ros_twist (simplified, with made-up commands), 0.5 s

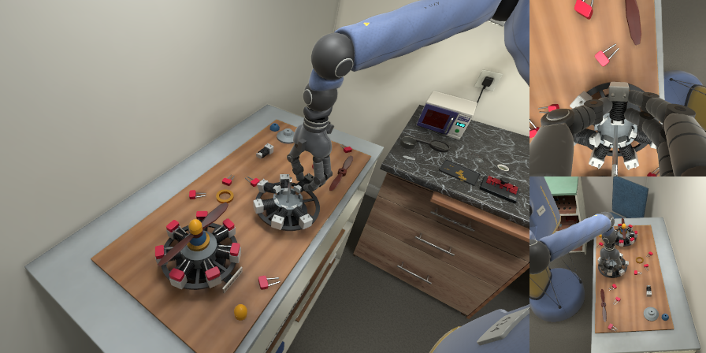R 629 -258 103, 0 0 -100, -100 -1 0, 19, tips 0 -20 176, 15 23 178, -15 21 177. Base. Camera 249 267 672, 54 -51 -66, -66 -75 4

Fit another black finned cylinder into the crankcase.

twist: {linear: {x: 0.000, y: 0.002, z: -0.018}, angular: {x: 0.05, y: 0.00, z: -0.04}}
gripper: {position: 0.005}
thumb: {thumb_x: 0.000, thumb_y: 0.000, thumb_z: 0.000}
index: {index_x: 0.000, index_y: 0.000, index_z: 0.000}
middle: {middle_x: 0.000, middle_y: 0.000, middle_z: 0.000}
cmd_vel: {linear: {x: 0.000, y: 0.000}, angular: {z: 0.000}}
